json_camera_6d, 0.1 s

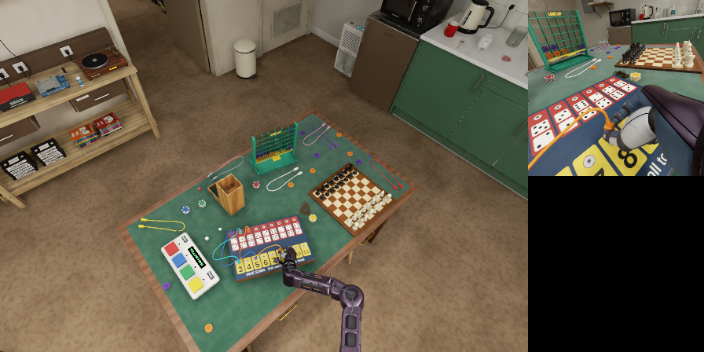R 85 363 1465, -51 -1 86, 71 -58 41, 2, tips 14 29 104, 13 48 105, 6 38 52, -9 36 47, -18 35 42. Base. Camera 1472, 0 -59 -81
{"arm": {"position": [0.085, 0.363, 1.465], "rotation": [-0.495, -0.814, -0.304, 0.705, -0.581, 0.407], "gripper": 0.002, "thumb": [0.014, 0.029, 0.104], "index": [0.013, 0.048, 0.105], "middle": [0.006, 0.038, 0.052], "ring": [-0.009, 0.036, 0.047], "little": [-0.018, 0.035, 0.042]}, "base": [0.000, 0.000, 0.000]}

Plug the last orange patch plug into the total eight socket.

{"arm": {"position": [0.085, 0.365, 1.466], "rotation": [-0.495, -0.815, -0.302, 0.705, -0.580, 0.408], "gripper": 0.000, "thumb": [0.015, 0.042, 0.100], "index": [0.015, 0.035, 0.100], "middle": [0.006, 0.038, 0.053], "ring": [-0.009, 0.036, 0.047], "little": [-0.018, 0.035, 0.042]}, "base": [0.000, 0.000, 0.000]}
